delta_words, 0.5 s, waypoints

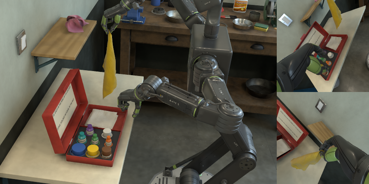R -105 746 1729, -14 99 -2, -97 -15 -17, 0, tips 17 45 122, 23 57 125, 6 53 124, -10 43 56, -22 42 51. L 6 912 1296, -7 100 6, 71 10 -70, 40, tips 15 -19 124, 24 -74 125, 6 -75 125, -10 -40 66, -22 -39 60. Base. Camera 1965, 3 53 85, 100 -5 0

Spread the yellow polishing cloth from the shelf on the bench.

R left 1 up 3 tipnear 1 cw 10t501514494i499490497m499493496r500500500l501499500 L tipaway 0t500500500i500501500m500501500r500500500l500500500 B500500500
